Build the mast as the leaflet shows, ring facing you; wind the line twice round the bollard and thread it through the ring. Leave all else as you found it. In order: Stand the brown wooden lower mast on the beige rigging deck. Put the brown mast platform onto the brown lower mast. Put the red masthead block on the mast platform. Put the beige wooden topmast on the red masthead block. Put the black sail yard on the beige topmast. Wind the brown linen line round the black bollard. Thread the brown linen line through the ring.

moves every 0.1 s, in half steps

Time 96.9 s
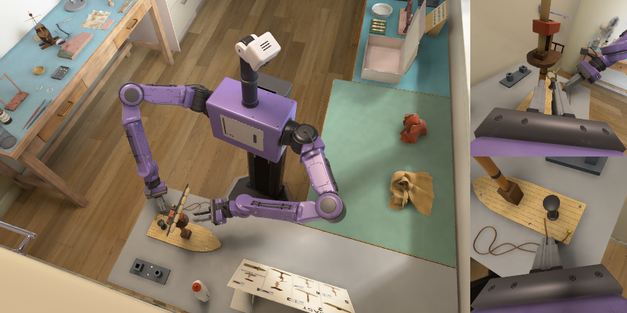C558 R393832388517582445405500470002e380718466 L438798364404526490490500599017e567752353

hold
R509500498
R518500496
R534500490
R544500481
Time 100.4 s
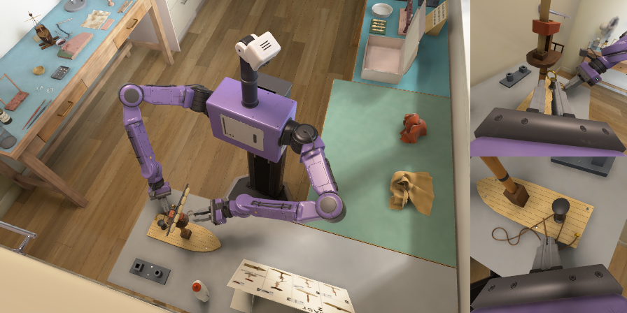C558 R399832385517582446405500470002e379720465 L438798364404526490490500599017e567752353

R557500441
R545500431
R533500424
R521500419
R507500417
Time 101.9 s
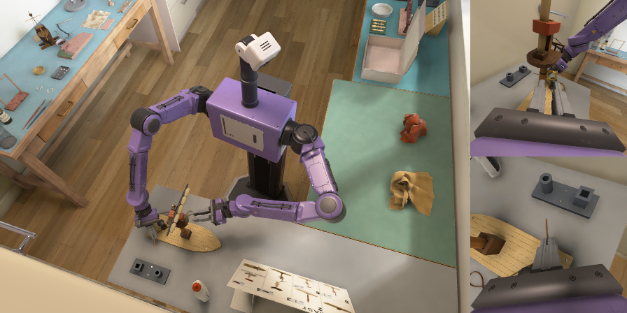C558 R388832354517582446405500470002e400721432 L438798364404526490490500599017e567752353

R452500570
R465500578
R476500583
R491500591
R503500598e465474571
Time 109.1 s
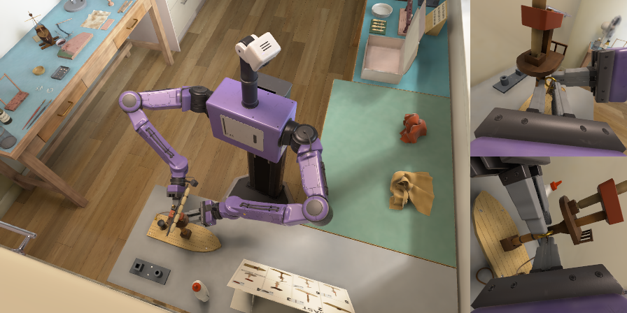C558 R419801365497537407473411465002e373737470 L427801364404526490490500599017e556755352

hold
hold
L500500500
hold
L500500500500502500483
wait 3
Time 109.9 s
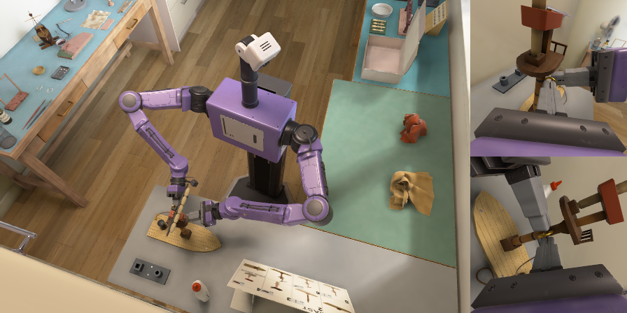C558 R419801365497537407473411465002e373737470 L427801364404526491491500600001e556755352

hold
hold
hold
hold
R500500500500500500510
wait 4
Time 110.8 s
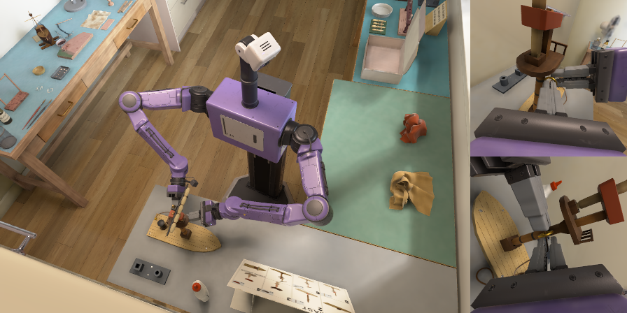C558 R419801365497537407473411465012e373737470 L427801364404526491491500600001e556755352

R499498502
R499498504 L502500501
R497496510 L506498502
R495494517 L514496502
R491490527501500498500 L527494501501500498500
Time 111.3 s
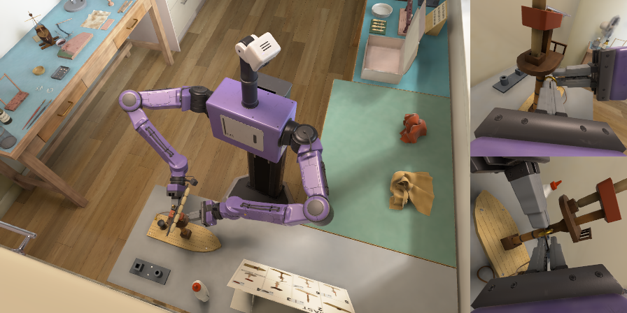C558 R418801366497537407473411465012e373737472 L428800364404526491491500600001e557755352

R481490532504500493500 L545494502500502494500
R472492536508502484500 L562498500499504489500
R460496535514506471540 L577506498500506484500
R446500531520508458540 L586514494500508475500
R437506527523510444540 L591522491499510471500
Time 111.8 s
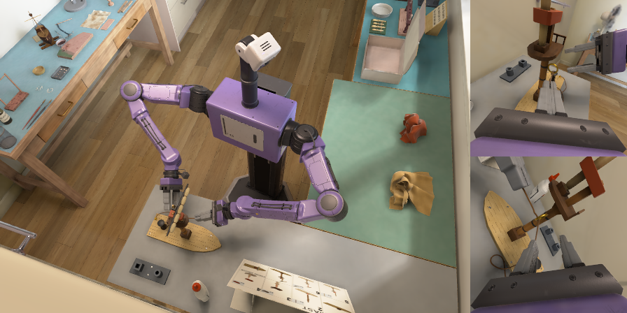C558 R411799374501545411458419459052e372737487 L442801363407535494494501600001e569747354

R432508523528510435528 L594530488500512467500
R430508521529510431500 L596540488501512465500
R429506518529512429500 L597546486501512465500
R425502517529514429500 L593554485500512467500
R423500517528514433500e548374422 L589560484500510469500
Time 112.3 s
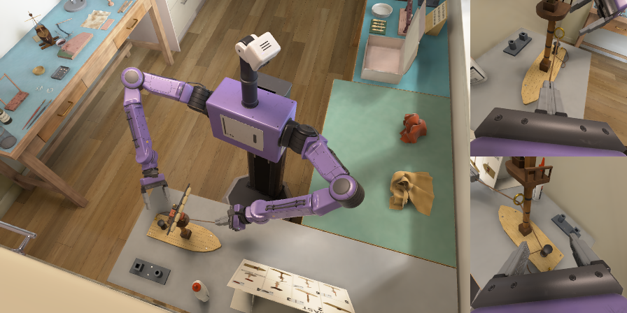C558 R396802379522557421422461451080e376722491 L463809361418557502503502600001e577730359

R431498517526512441500e541412424 L584568487500510469500
R448502515522508450500e526456441 L579572490499510471500
R465504514516506463500 L573576490498510475500
R479504509510504478500 L567578491497508479500
R491500504 L558576493499506481500
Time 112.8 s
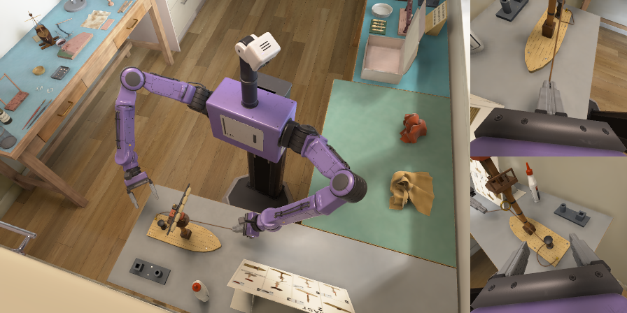C558 R384802382537558427411499454080e382710478 L480825359431572507511501599001e577725361

R498500501503500497500 L549572494500504485500
L540564496501502490500
L530556496
L523544498
L515534498
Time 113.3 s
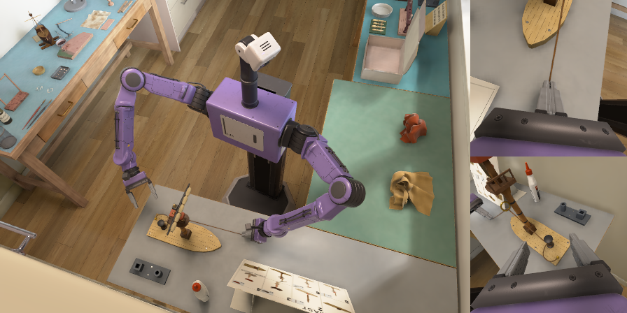C558 R384802382538558428411501454080e383710478 L489839357436577508513500599001e577732358

L511522499
L506514500
hold
hold
hold
hold
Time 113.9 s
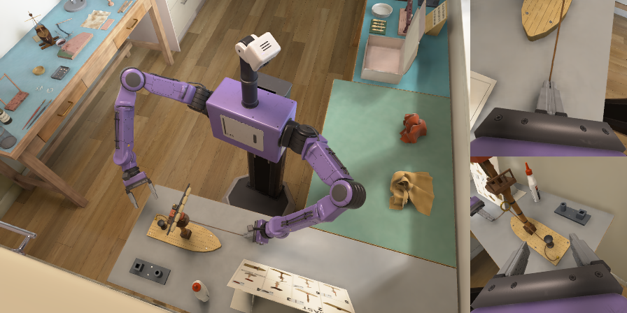C558 R384802382538558428411501454080e383710478 L490842357436577508513500599001e578735358

L500500500
hold
hold
L500500500500500500524
hold
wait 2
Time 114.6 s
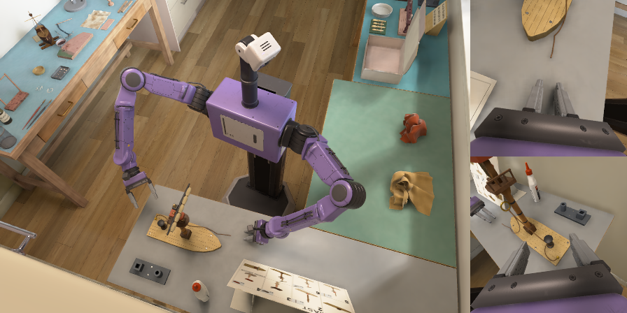C558 R384802382538558428411501454080e383710478 L490842357436577508513500599025e578735358

hold
hold
L500498500
L502492499
L506484500
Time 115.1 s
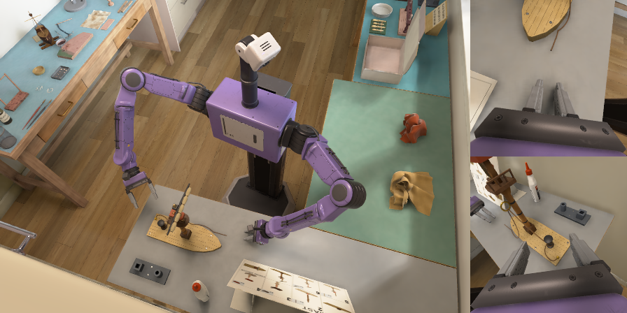C558 R384802382538558428411501454080e383710478 L490842357436577508513500599025e578735358

L513470499
L519456499
L523438498
L523422498500500500535
L521408497e527424546
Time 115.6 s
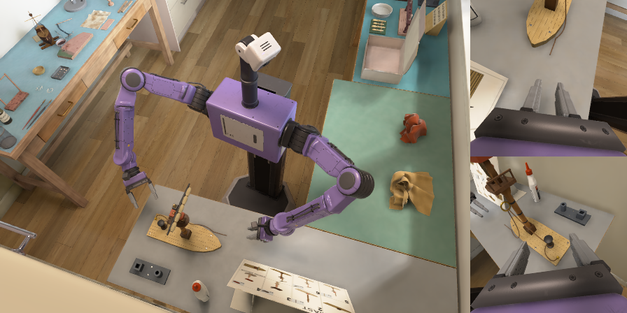C558 R384802382538558428411501454080e383710478 L495829357436576508513500599045e583725363

L519400499e527422555
L517406498e524430556
L513420499e518442550
L508444500e511462536
L504466499e505478522
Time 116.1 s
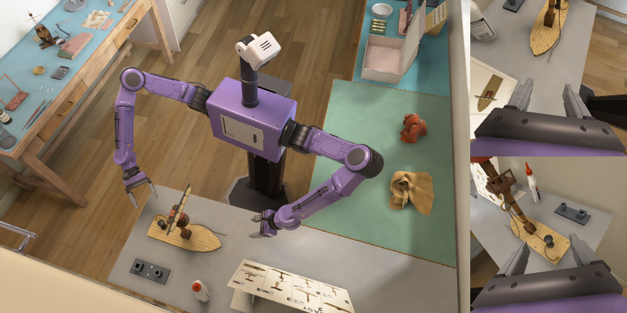C558 R384802382538558428411501454080e382710478 L498811356436576508513500599060e588711375

L502486501e501490511
Le501496504
hold
hold
hold
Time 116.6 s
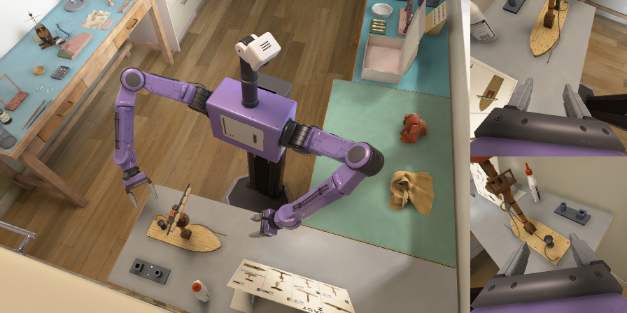C558 R384802382538558428411501454080e382710478 L498810356436577508513500599060e588709376

hold
hold
hold
hold
hold
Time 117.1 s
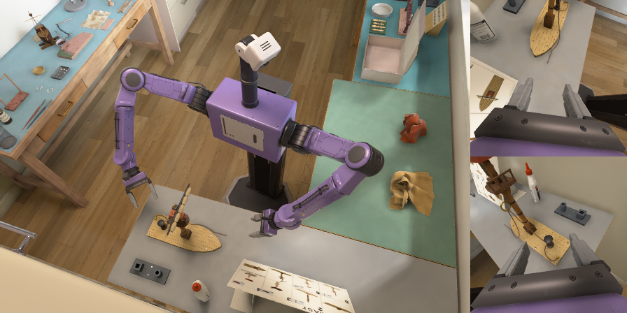C558 R384802382538558428411501454080e382710478 L498810356436577508513500599060e588709376

done
